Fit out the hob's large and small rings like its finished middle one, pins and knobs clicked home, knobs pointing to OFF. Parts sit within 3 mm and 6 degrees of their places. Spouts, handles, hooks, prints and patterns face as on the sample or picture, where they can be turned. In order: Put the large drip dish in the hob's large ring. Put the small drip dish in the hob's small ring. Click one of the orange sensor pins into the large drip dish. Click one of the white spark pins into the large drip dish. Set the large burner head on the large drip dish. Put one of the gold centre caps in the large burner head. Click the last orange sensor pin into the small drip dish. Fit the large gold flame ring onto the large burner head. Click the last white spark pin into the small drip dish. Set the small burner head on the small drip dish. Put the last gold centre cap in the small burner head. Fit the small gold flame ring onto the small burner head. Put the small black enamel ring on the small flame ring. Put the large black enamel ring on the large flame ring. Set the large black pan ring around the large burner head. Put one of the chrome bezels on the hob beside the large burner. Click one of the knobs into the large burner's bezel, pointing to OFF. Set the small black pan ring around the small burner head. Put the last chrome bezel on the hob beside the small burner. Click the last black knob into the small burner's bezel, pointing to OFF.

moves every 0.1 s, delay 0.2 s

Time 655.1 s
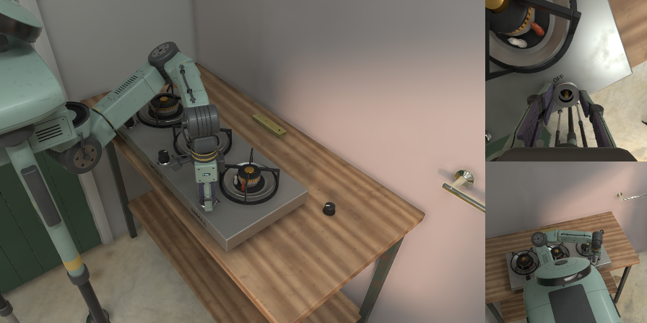C541 R478689430500600500515500401046e445634514

R500502500
hold
hold
R500500500500500500512
hold
hold
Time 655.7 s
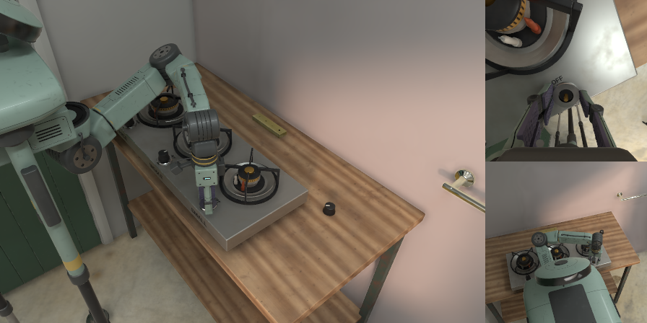C541 R478691430500600500515500401046e446636515

hold
R500498500
R501490501e497493499
R503480501e496489498
R515472502e500489494
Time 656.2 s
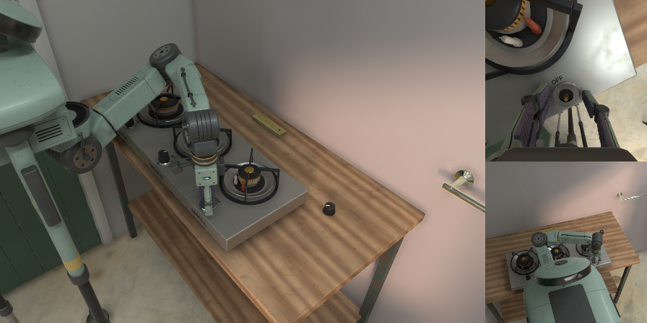C541 R478691430500600500515500401058e446636515

R529468503500500499490e504490490
R538469504e507491487
R542473504500500498500e510493485
R547482505e513496483
R550491505501500497500
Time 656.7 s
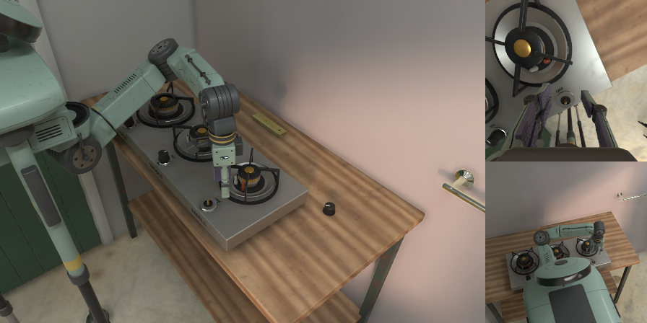C541 R491675432501600500515500401049e447630511

R552500506
R552506506501500497500
R550512505e517509481
R550515505500500497500e517509480
R549517505500500497500e517512480
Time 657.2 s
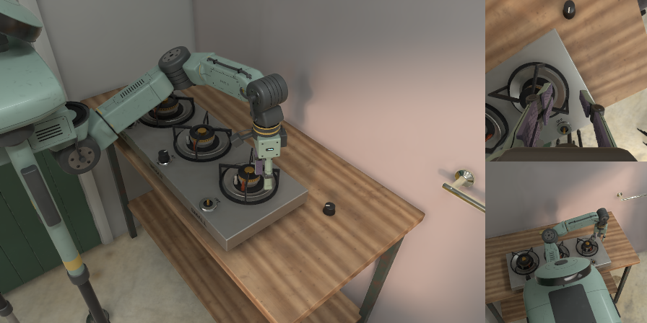C541 R518673435504600501515500401048e456632501

R549518505501500497500e518515477
R550520505501500497500e518514473
R548521505500500497500
R548523505500500497500
R545526504501500497500
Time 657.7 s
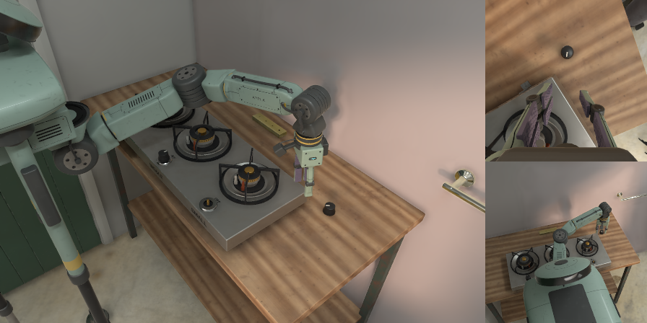C541 R545682438507600501515500401048e466638488

R532527503501500497500
R518526502
R508519501
R503512500
R501505499
